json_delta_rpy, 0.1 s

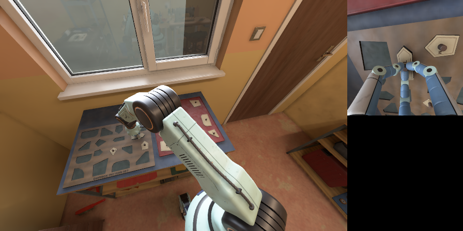R 488 352 36, 11 -1 -99, -81 58 -10, 6, tips 0 -11 146, 10 5 146, -11 6 146. Base. Head -13 52. Camera 45 193 754, 61 -14 -78, -22 -98 0

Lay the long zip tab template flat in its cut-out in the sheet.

{"arm": {"position": {"x": 0.1, "y": 0.1, "z": -2.6}, "grip": 0.00}}
